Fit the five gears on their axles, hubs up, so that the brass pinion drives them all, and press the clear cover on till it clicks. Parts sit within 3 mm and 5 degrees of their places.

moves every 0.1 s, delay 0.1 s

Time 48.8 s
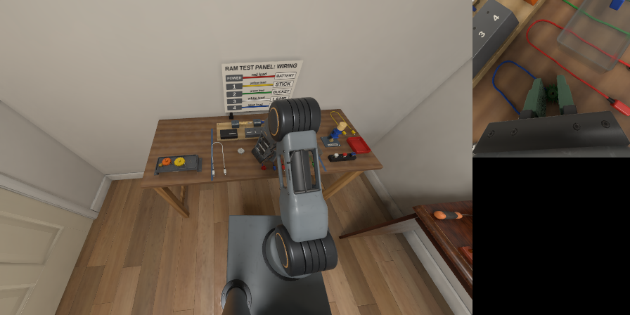C554 R556677383545570556578500438021e538564322

R500477500
R500464499
R492457498500499500500
R478458496500496500500
R463469493500493500500
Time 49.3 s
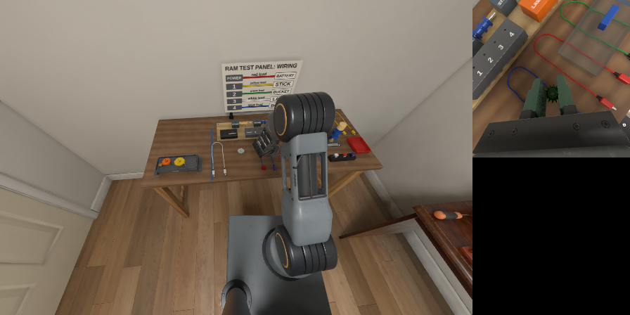C554 R554664382544570556579500438021e539554313

R453484490500491500500
R447495490500489500500
R444499490500488500500
R444501489500488501500
R444501489500488501500
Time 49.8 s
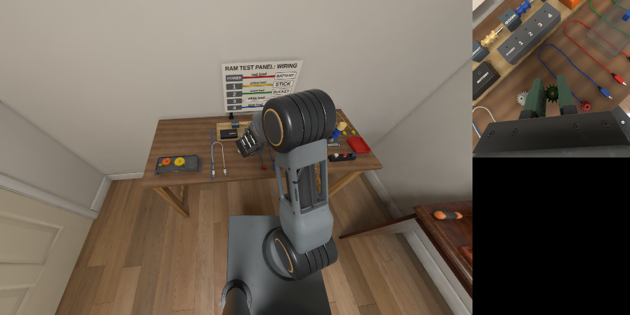C554 R530655377535569563588500452021e531549303

R445501489500488500500
R444500489500488500500
R444500489499489501500
R444500489499489501500
R444500489500489500500
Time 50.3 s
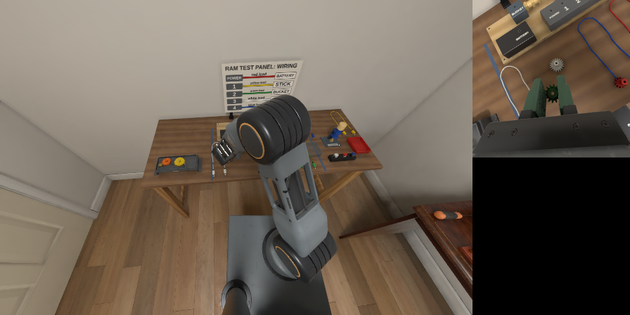C554 R501655371521570569596500471021e520550299

R444500488500489500500
R444500488500489500500
R445500488500490501500
R445500489500491501500
R445500489500491500500
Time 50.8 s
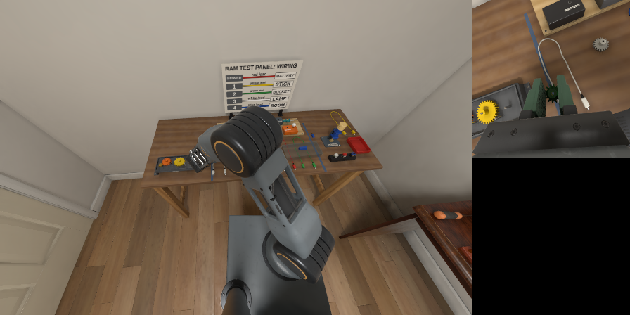C554 R472655365507570571600500490021e509553295

R445500488500491500500
R445500488500492501500
R446501489500492501500
R449503489500493500500
R456506490500494500500
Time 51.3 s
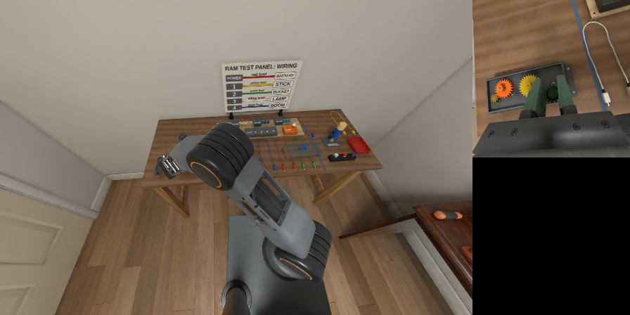C554 R443656358496570572600500505021e497561292

R464508492500496500500
R473508495500497501500
R482505497500498501500
R491503498
R497501499500499500500
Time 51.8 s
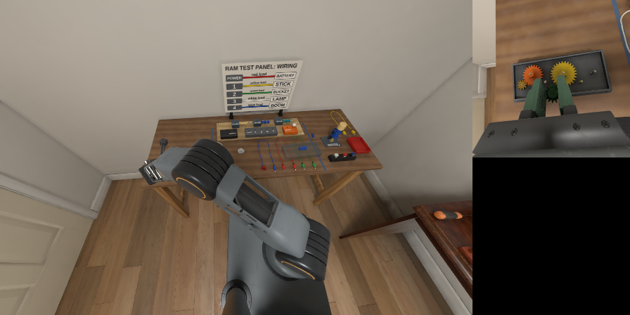C554 R426659354491570571599500512021e489569290

hold
hold
hold
R498500504500499500500
R496501508500497500500
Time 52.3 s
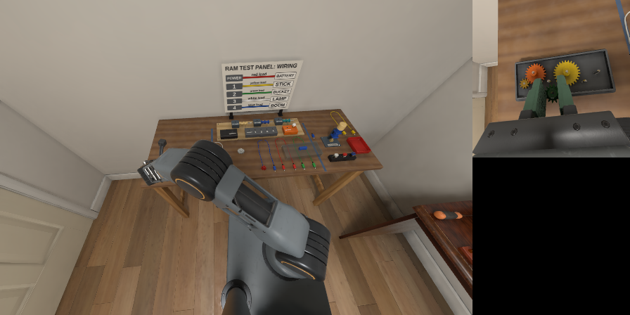C554 R425659354491570571599500513021e489570290

R494502511500495500500
R494502512500494500500
R495502510500495500500
R496504507500496500500
R498504504
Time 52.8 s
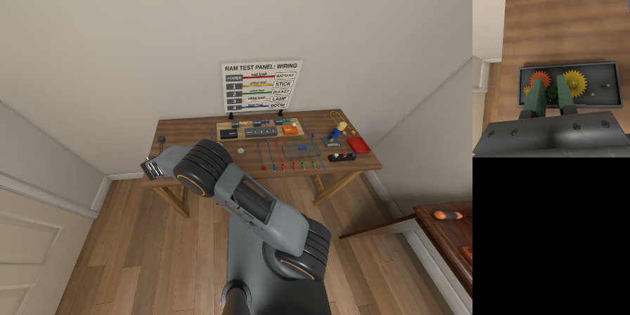C554 R422661359485570570598500521021e489572293

R499503502
hold
R500501500
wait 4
R501501499
R501502499
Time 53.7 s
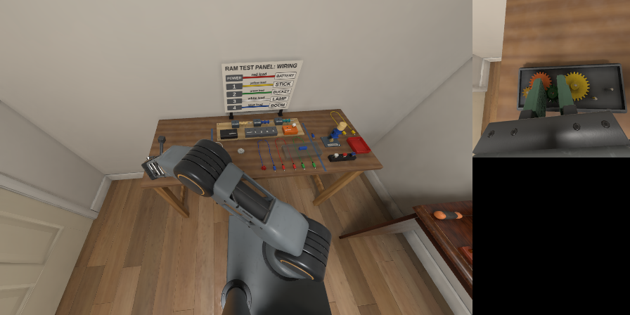C554 R422662360484570570598500522021e488573294

R500503500
R500503500
R500504500
R500504500
R500505500
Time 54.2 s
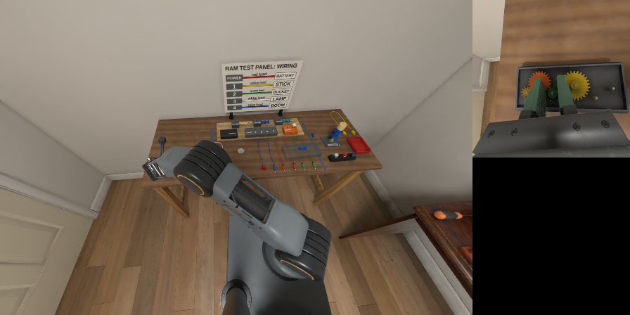C554 R422663360484570570598500522021e488574294

R500505500
R500506500
R500506500
R500506500
R500505500
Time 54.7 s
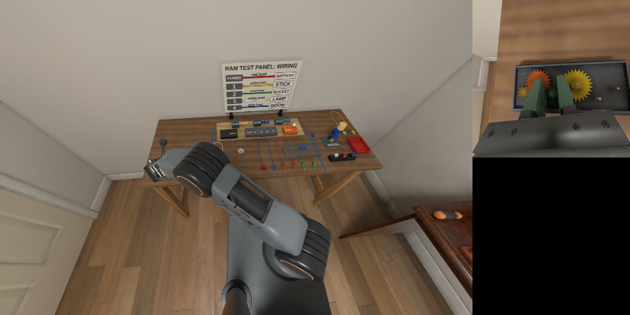C554 R422666360484570570598500522021e487576294

R500504500
R500503500
R500502500
hold
R500501500
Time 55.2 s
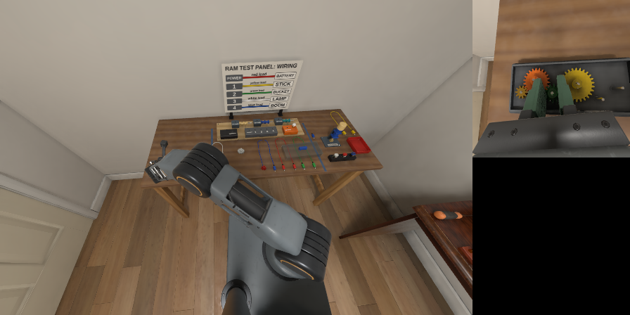C554 R422669360484570570598500522021e486577295

hold
hold
R500500500500500500514
R500500500500500500506
hold
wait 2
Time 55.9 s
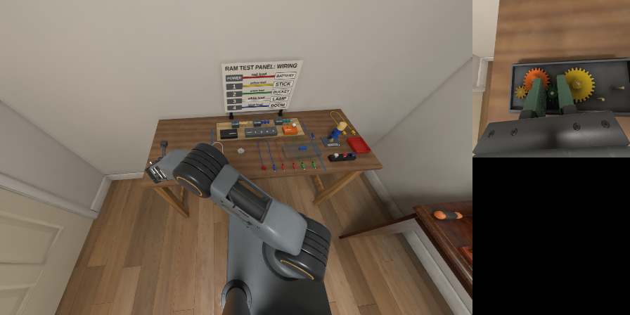C554 R422669360484570570598500522022e486577295

hold
R501496500
R501489500
R505478500
R512468500500501500500
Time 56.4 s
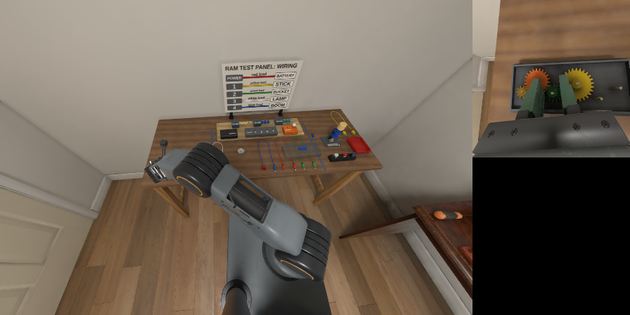C554 R422667360484570570598500522027e487576294

R526469499500503500500
R542481498500505500500
R554493498499506500500
R558498498499507500500
R559500498499508500500
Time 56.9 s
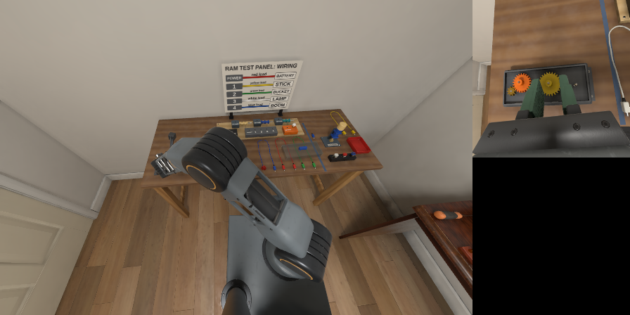C554 R438655359488570570599500516027e497561292

R559501497500508499500
R559502498500509499500
R559501497499510500500
R559501498499510500500
R559501497499511500500
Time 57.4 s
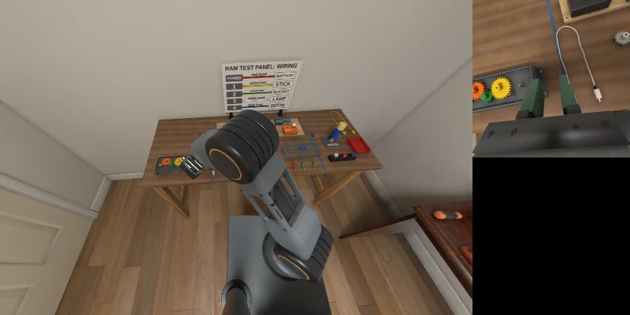C554 R469655358499571571600500502027e509551291

R559501497500512500500
R559501497500512499500
R560501498499513499500
R560501498499514500500
R560501497500515500500
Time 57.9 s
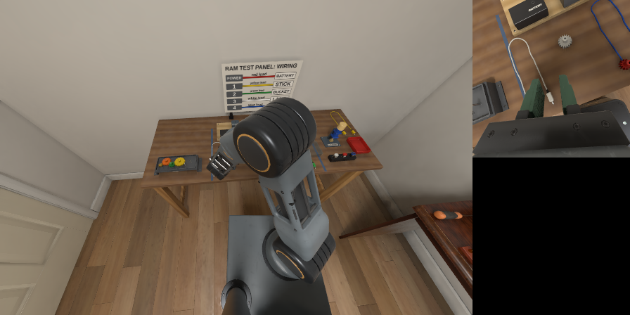C554 R499655357513571569598500481027e521545291

R559502496500515500500
R557507497499515500500
R553515498499515500500
R543522498500513499500
R531526498500509499500
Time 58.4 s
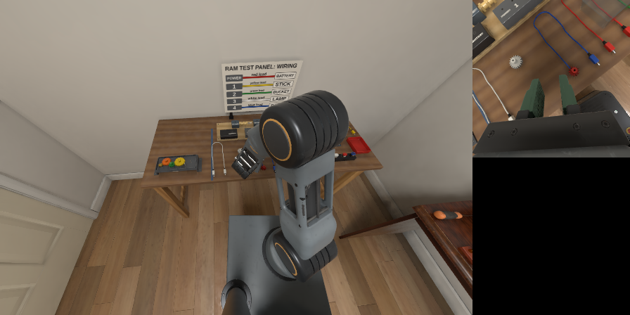C554 R529658356530572562590501456027e530544295

R520523498500506500500
R512517499500504500500
R507510500
R503504500
R501501500500501500500
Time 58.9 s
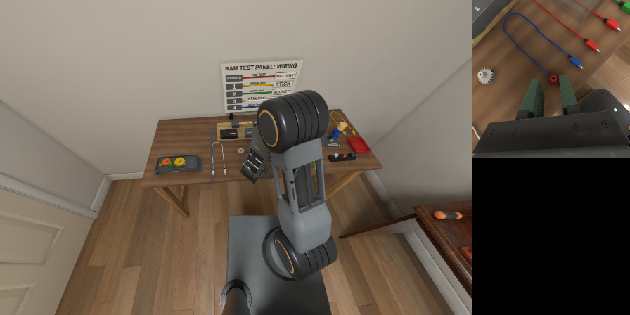C554 R539668355536572559585500447027e530550305

hold
hold
R502504503500500500503
R504508506
R506512509
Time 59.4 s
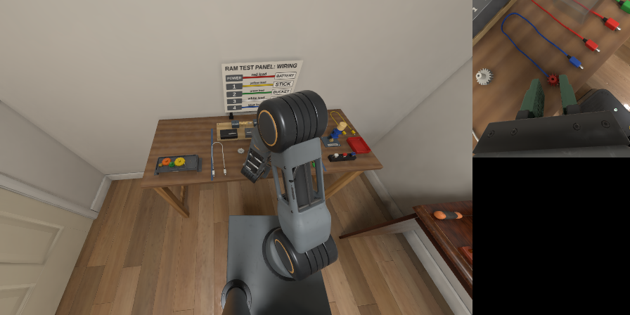C554 R540669355537572559585500447027e530551306

R506513510
R506513510
R505511508
R504508505
R502504504
